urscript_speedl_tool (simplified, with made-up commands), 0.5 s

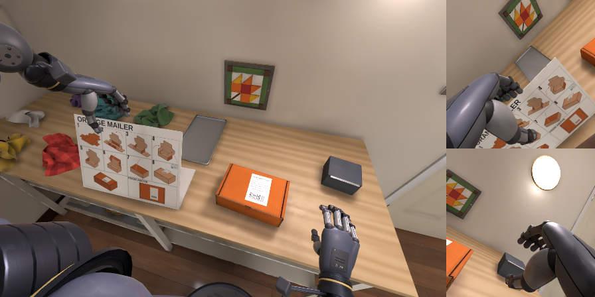R 264 497 190, 24 60 76, 26 -80 55, 60, tips 15 9 125, 21 84 125, 4 84 125, -12 84 122, -27 86 109. L -295 300 384, -3 100 -6, -44 -6 -90, 70, tips 15 -4 125, 21 -89 125, 4 -89 125, -13 -90 122, -27 -88 109. Base. Camera 659, 0 73 68, 100 0 0

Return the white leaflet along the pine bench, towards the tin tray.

right: speedl(in_tool([0.000, 0.000, 0.000, 0.00, 0.00, 0.00]), a=5)
right: rq_move(96)
right: set_thumb([0.000, 0.000, 0.000])
right: set_index([0.000, 0.000, 0.000])
right: set_middle([0.000, 0.000, 0.000])
right: set_ring([0.000, 0.000, 0.000])
right: set_little([0.000, 0.000, 0.000])
left: speedl(in_tool([0.036, 0.019, -0.006, 0.06, -0.01, 0.02]), a=5)
left: rq_move(68)
left: set_thumb([0.000, 0.000, 0.000])
left: set_index([0.000, 0.000, 0.000])
left: set_middle([0.000, 0.000, 0.000])
left: set_ring([0.000, 0.000, 0.000])
left: set_little([0.000, 0.000, 0.000])
set_base([0.000, 0.000, 0.000])
